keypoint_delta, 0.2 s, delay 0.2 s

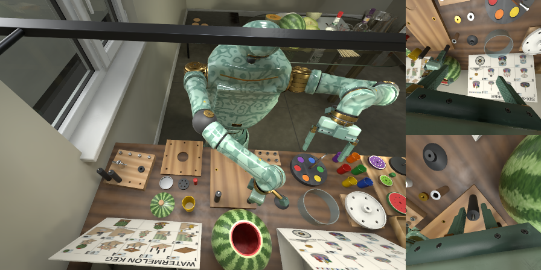R 224 766 216, 0 100 0, -49 -1 -87, 35. L 441 569 316, -19 86 -47, 92 -1 -39, 110. Base. Camera 877, 1 83 56, 100 -1 0

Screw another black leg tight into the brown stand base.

R499499500455500502549500496 L500500500 B500500500
